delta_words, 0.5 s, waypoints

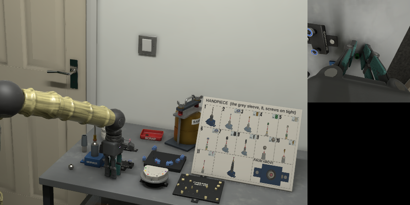R -123 874 1573, 0 100 0, -43 0 -90, 23. Base. Camera 896, 2 34 94, 100 -5 0

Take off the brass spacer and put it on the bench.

R left 20 up 168 away 25 tipaway 0 close 1 B500500500
